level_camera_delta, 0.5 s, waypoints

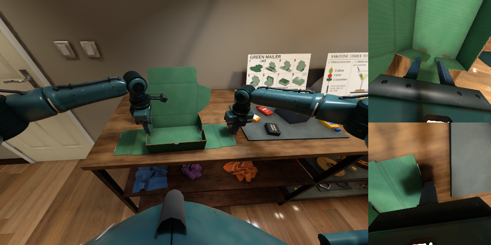R 249 440 430, 6 100 1, 99 -6 9, 0. L -158 371 397, -1 100 10, 10 10 -99, 42. Base. Camera 455, 0 66 75, 100 0 0

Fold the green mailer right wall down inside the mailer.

R488504502500500500501 L498522501496500500503 B500500500
